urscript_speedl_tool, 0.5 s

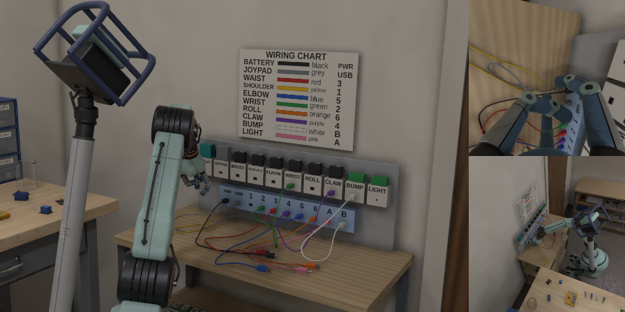R -120 530 1830, 12 91 39, 85 -30 43, 34, tips 0 28 102, 20 11 146, -20 12 146. Base. Camera 652, 0 22 98, 100 -1 0

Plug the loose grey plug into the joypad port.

speedl(in_tool([-0.017, -0.042, 0.059, -0.16, -0.53, -0.01]), a=5)
rq_move(195)
set_thumb([0.000, 0.000, 0.000])
set_index([0.000, 0.000, 0.000])
set_middle([0.000, 0.000, 0.000])
set_base([0.000, 0.000, 0.000])
